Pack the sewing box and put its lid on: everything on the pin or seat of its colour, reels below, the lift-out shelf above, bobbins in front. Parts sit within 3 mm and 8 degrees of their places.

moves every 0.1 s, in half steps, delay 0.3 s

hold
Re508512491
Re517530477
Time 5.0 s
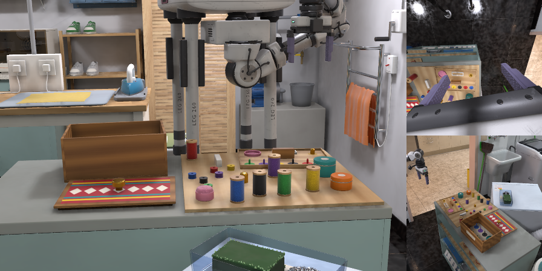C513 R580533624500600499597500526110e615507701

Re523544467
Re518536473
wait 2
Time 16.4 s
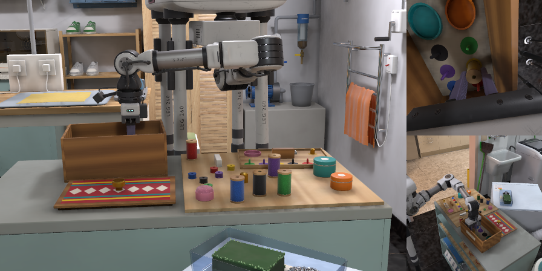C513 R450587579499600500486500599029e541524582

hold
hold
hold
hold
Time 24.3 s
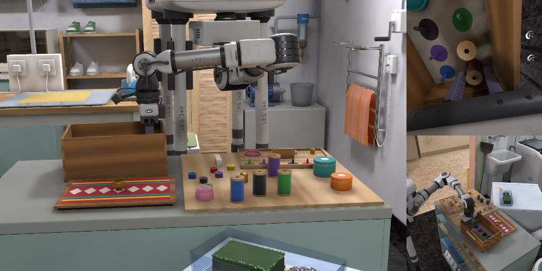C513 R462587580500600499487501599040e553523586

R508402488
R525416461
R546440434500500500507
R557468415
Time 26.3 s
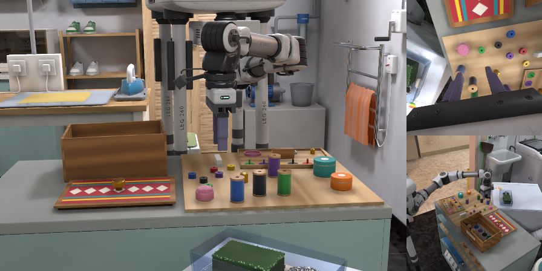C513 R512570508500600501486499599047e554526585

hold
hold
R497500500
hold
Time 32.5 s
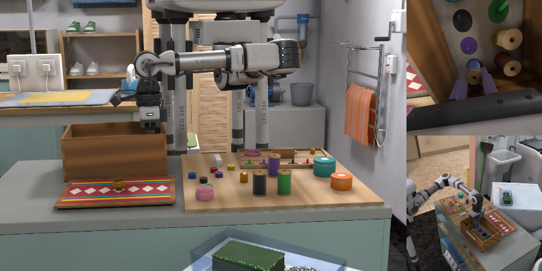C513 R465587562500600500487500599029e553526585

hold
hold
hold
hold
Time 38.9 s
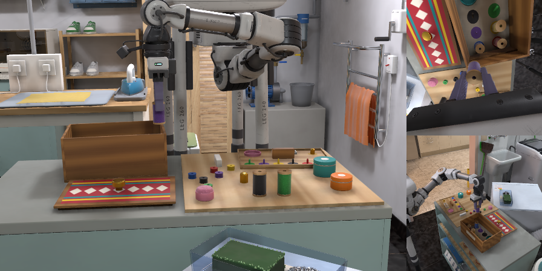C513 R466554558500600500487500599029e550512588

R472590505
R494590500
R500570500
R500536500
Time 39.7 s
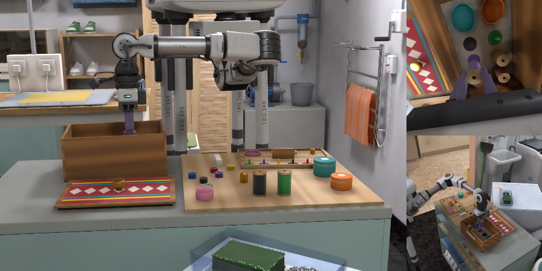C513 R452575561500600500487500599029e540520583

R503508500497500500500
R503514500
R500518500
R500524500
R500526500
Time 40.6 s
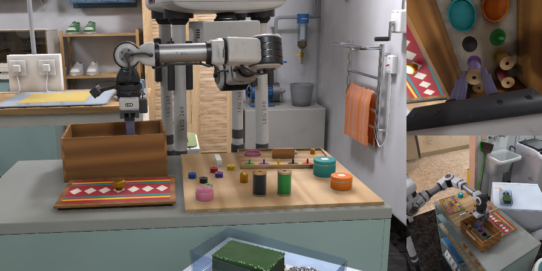C513 R452582561500600498487502599029e541523582

R500516500
R500508500500500500511
hold
R500502500
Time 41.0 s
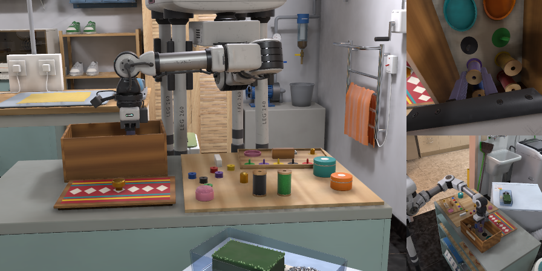C513 R452587561500600498487501599029e541526582

hold
hold
hold
hold
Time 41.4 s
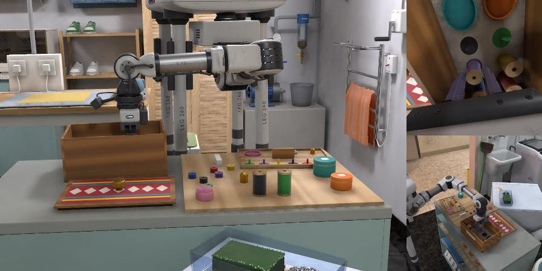C513 R452588561500600499487501599040e541526582

hold
R500468500
R500434500
R501406498
R507400495e499464510
R531410482e515468513
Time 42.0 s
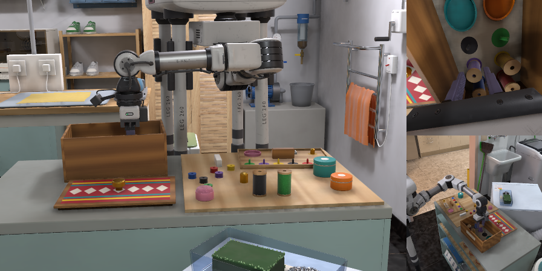C513 R452581561500600498487501599040e541523582

R557430467500500500507
R580458456
R591482449
R595500445
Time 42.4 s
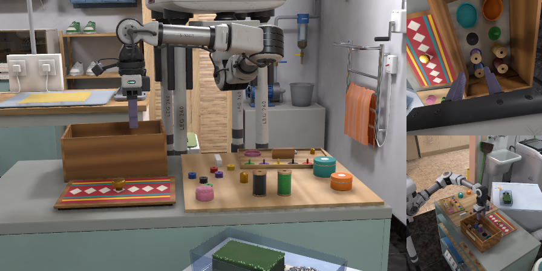C513 R458563557500600498486502599040e544516585

R595506445501500498500
R597510446
R597512446
R597514446500500500500
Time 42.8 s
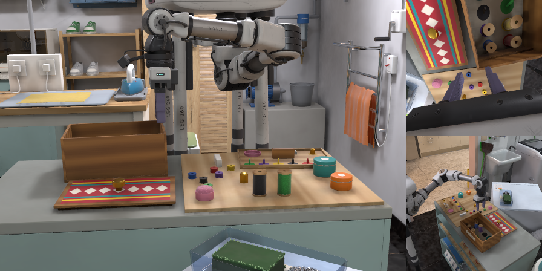C513 R478561546500600499487501599047e557517589

R594514446
R594514446
R597514446
R597514446
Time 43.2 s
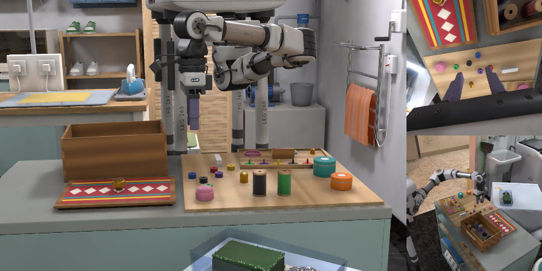C513 R498564535500600499487501599047e567521593

R594514446500500500500
R594516446
R594518446
R594522446
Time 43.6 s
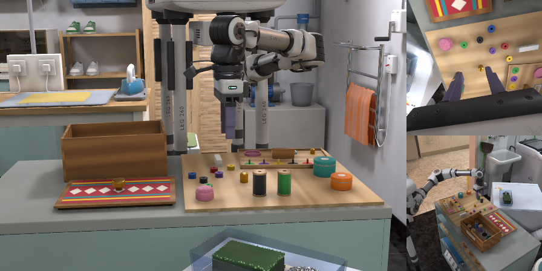C513 R521567522500600500487500599047e572524595

R588526449
R568534461
R542538476
R518526489
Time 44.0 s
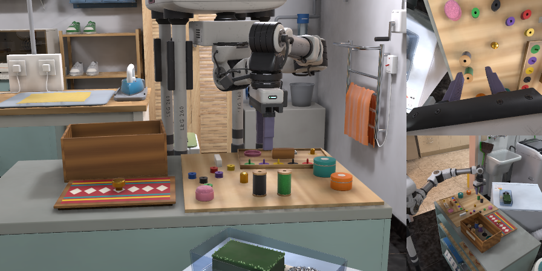C513 R540572512500600500486500599047e573527595

hold
hold
hold
R502512501
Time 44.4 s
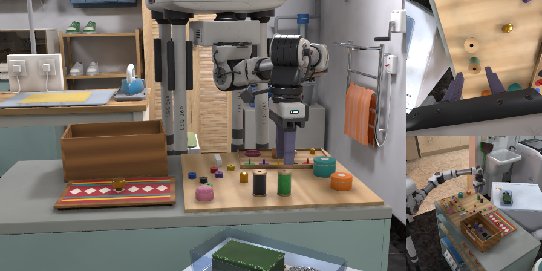C513 R543576510500600500487500599047e573530594

R504524501
R504532501
R503534500
R500532500
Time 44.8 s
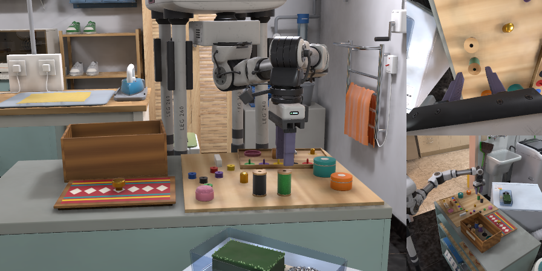C513 R544579510500600500487500599047e574531595

R500526500
R500516500
R500510500500500500460
R500506500500500500460
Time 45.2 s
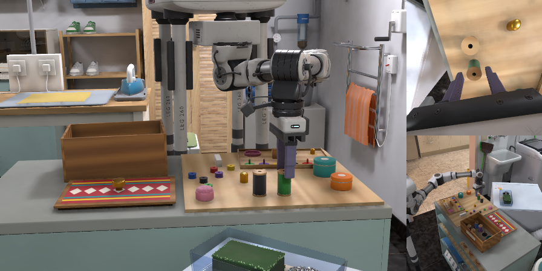C513 R544585510500600500487500599047e575534595

R500506500500500500460
hold
R500500500500500500460
R500500500500500500470
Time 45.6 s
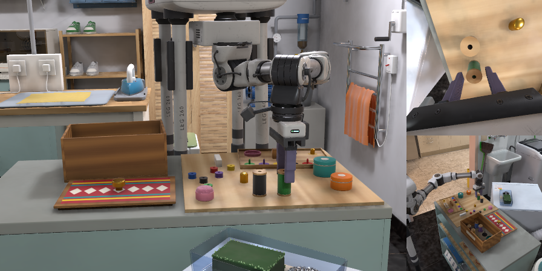C513 R544587510500600500487500599035e575535595

hold
hold
hold
R499466502
R495434503
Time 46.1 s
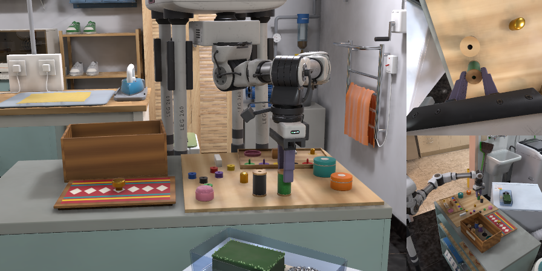C513 R544587510500600500487500599029e575535595

R477414515
R453418531
R431434544
R418452553
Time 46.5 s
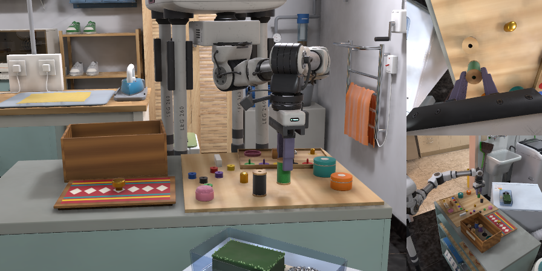C513 R542576511500600500487500599029e574529595

R411470558
R408476558
R407482560
R405484561
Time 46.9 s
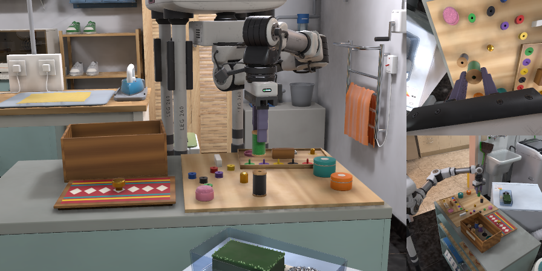C513 R526565521500600499487501599029e574523597

R407486560
R407488560
R405488558503500500500
R405486558
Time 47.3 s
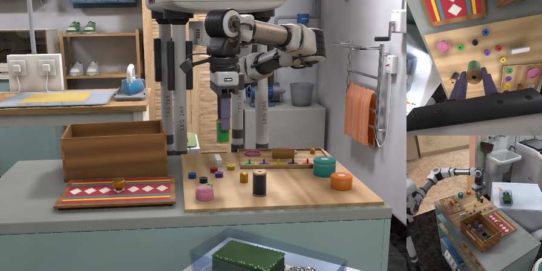C513 R506561534500600499487501599029e571519596

R407486560
R407486560
R407486560
R405486561
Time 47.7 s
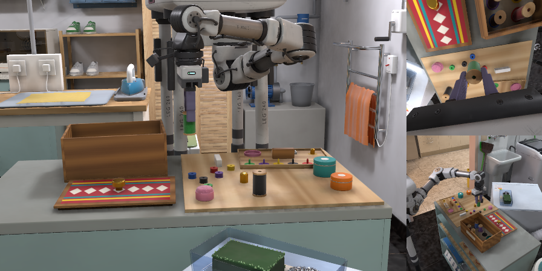C513 R486559546500600500486500599029e563516592

R407486560e439488482
R407488560e433490482
R405492558
R405498558
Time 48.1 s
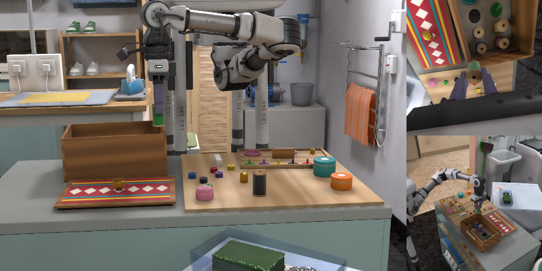C513 R464555560500600500486500599029e551512589

R408510558500498500500
R413526555
R436556540
R461582524
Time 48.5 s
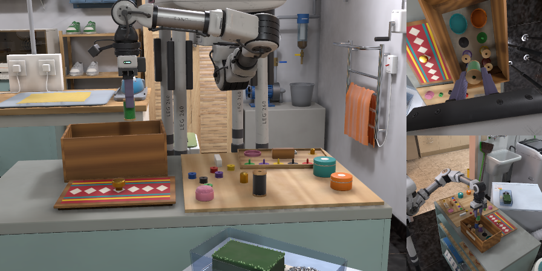C513 R447556571500600500486500599029e535510586

R484584510
R495568503
R502538501
hold
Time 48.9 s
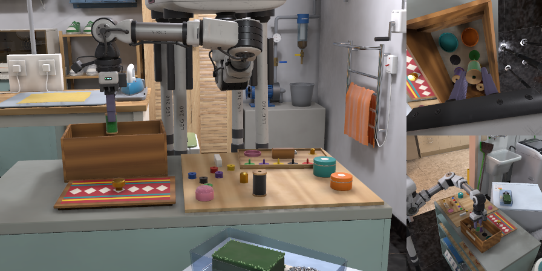C513 R437571577501600500486500599029e527515583

R500500500
hold
R500500500
R500504500499500502500
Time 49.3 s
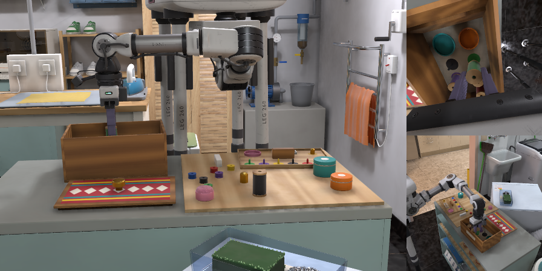C513 R437575577500600500486500599029e528517583

R500508500
R500512500
R500518500
R500522500
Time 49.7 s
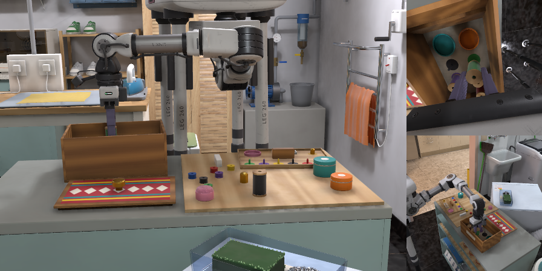C513 R437575577500600499486500599029e528518582

R500526500
R500532500
R500534500
R500530500
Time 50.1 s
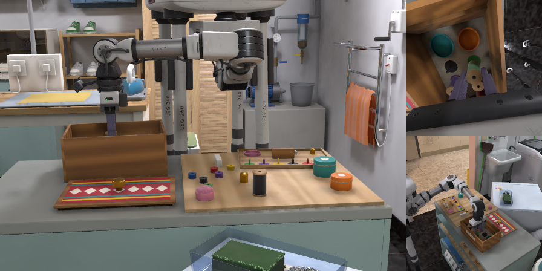C513 R437580577499600499486500599029e528520582

R501524498
R500516500
R498510499499500502511
hold
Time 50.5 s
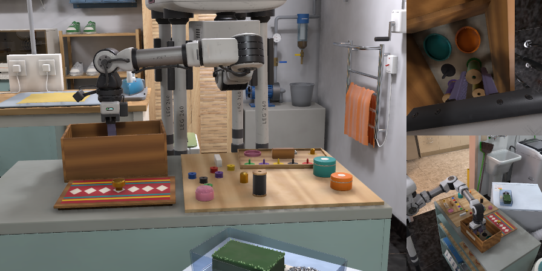C513 R437587577500600500486500599029e528523581

hold
hold
hold
hold
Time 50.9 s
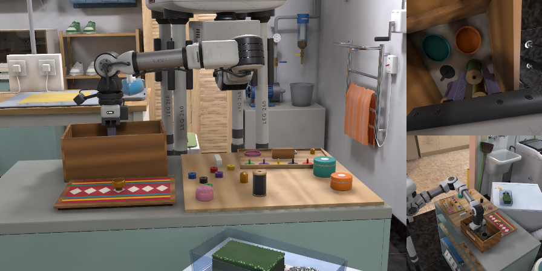C513 R437587577499600499486501599040e528523581

R502466501
R503432500
R512408492
R527408481501500498507
R552426461
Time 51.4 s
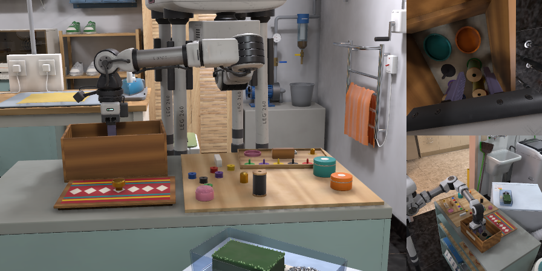C513 R438578577499600499486501599040e529520582

R574454445
R587478435
R591492433
R593502432
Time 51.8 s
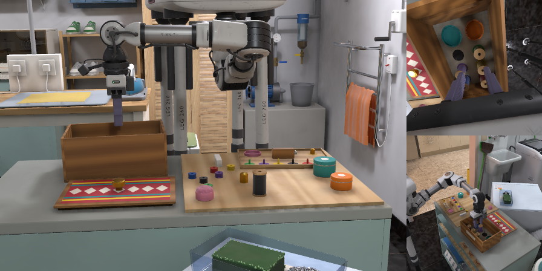C513 R450565568499600499486500599047e537514585

R593506432
R591506433
R591506433
R590508432
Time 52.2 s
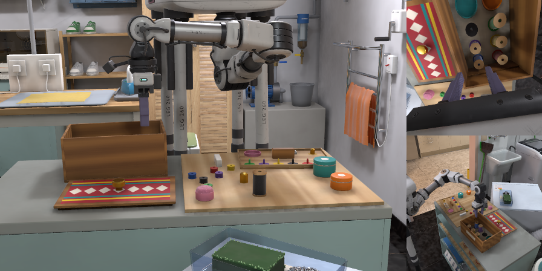C513 R469565554499600500486500599047e551516587

R591510433
R593508432
R593508432
R590508432
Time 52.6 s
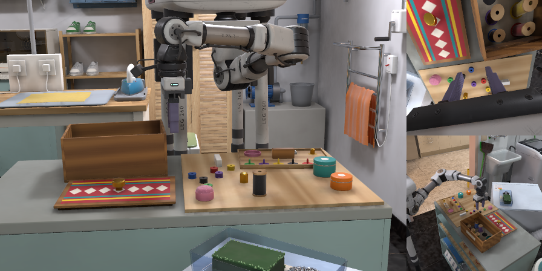C513 R486566541499600500486500599047e562519590

R590508432
R593508432
R591512433
R591516433
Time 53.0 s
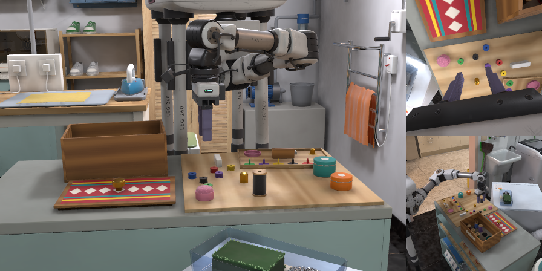C513 R505568527500600500486500599047e567522592

R586522437
R566530451
R540536469
R516526485
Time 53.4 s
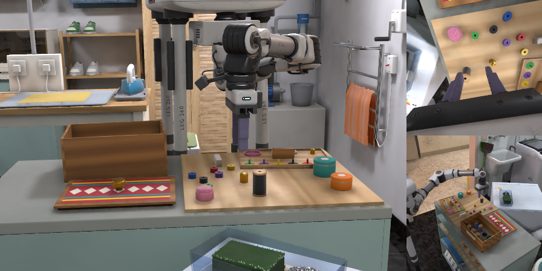C513 R524571514500600500486499599047e568525592

R505510494
hold
hold
R502510501
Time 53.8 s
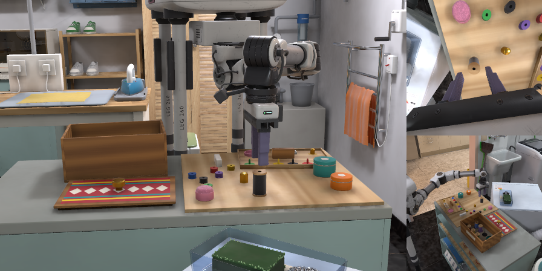C513 R530576510500600500486500599047e568528591

R503522500
R503532500
R500536500
R500532500
R500526500
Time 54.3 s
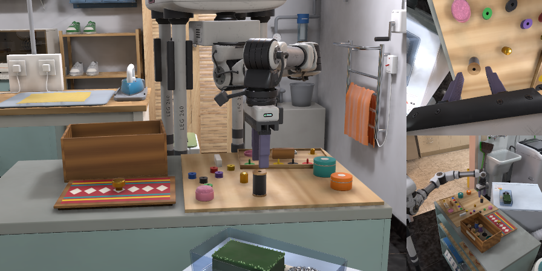C513 R530579509500600500486500599047e569530591

R502516501
R500510500500500500460
R500506500500500500460
R500504500500502500460
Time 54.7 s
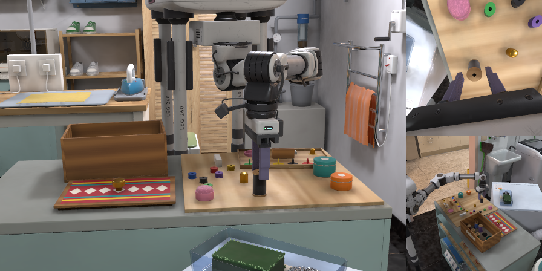C513 R530586510500600500486500599047e569533591

R500502500
R500500500500500500460
hold
hold
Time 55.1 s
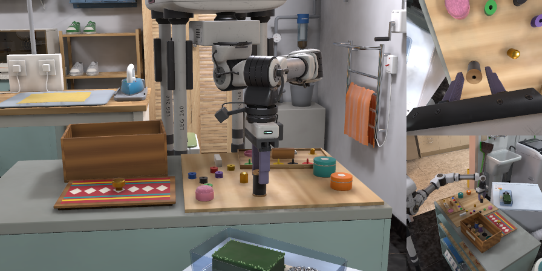C513 R530587510500600500487500599029e569533591

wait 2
R489476506
R473452516
R446442530
R425450541
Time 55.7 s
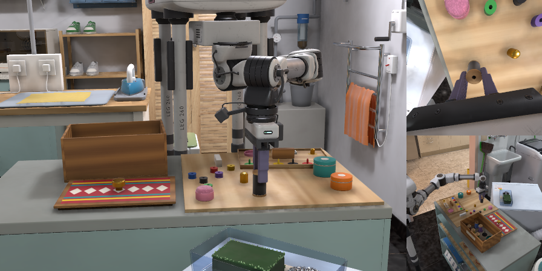C513 R530587510500600500486500599029e569532591

R413460546
R410464549
R408468552
R409470551
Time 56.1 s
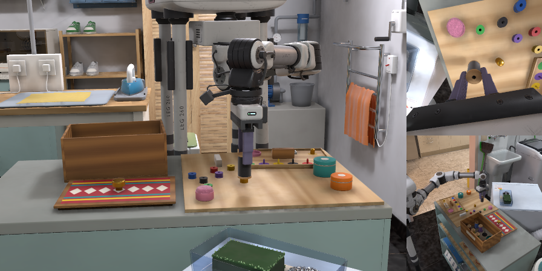C513 R516575517501600499486501599029e567526591

R409470551
R409468551
R409468551
R409470551
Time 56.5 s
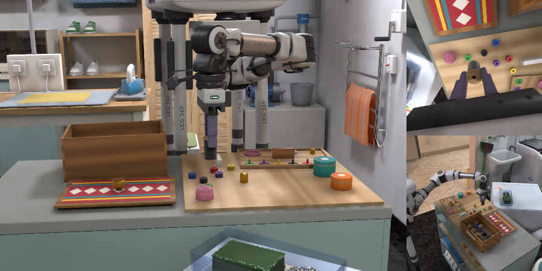C513 R496568528500600500486500599029e562521590

R410470549
R409470551
R407470550
R407472550
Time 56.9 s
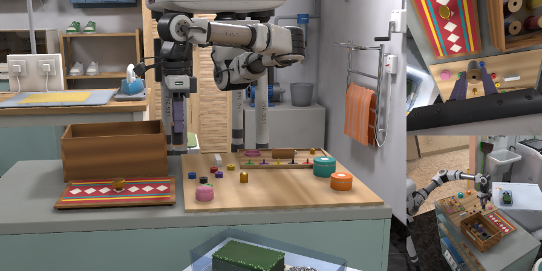C513 R480562537500600500486501599029e552517587

R407476550
R406484551
R408500552
R414522548
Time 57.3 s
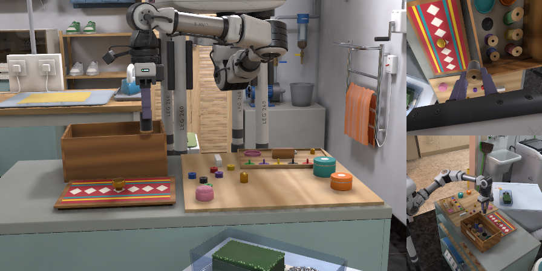C513 R460556548500600500486500599029e539513586

R441556531
R471582515
R492584503
R499566502
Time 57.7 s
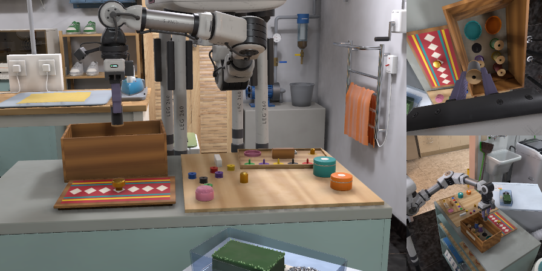C513 R442558558500600499486501599029e527514584

R500536500
R500512500
R500500500501502498500
hold
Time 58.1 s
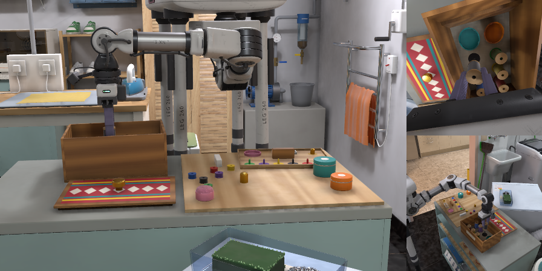C513 R440574559500600500486500599029e528520582

R500500500500500500500
hold
hold
R502504501
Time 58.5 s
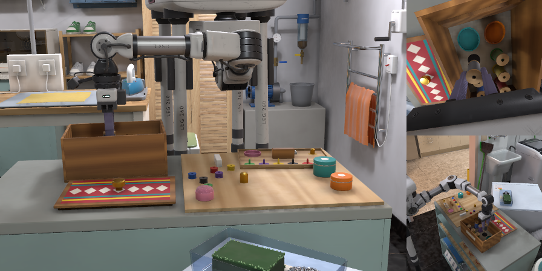C513 R439574559500600500487500599029e527520582

R504508501
R503516500
R500520500499500502500
R500524500
